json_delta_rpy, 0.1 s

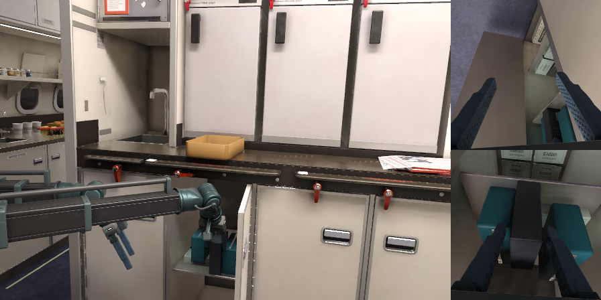R 908 -112 110, 35 36 -87, -71 70 1, 52. L 627 -53 101, 39 -16 -91, 36 93 0, 80. Camera 330 -1076 628, 52 84 -16, 85 -53 4

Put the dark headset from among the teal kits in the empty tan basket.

{}
